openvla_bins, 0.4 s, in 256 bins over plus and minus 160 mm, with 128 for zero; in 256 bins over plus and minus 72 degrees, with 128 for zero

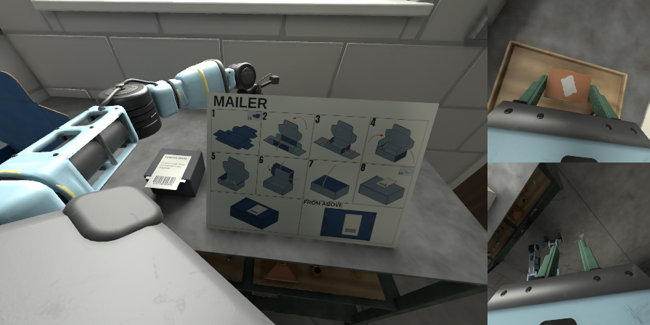R 414 216 80, -1 71 70, 80 43 -43, 38. L 98 -135 688, 52 56 65, 13 70 -71, 79. Base. Head 37 44. Camera 425, 0 -71 -70

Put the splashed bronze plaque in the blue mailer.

128 128 128 128 128 128 89 93 109 73 127 124 128 134 128 128 128 128 128
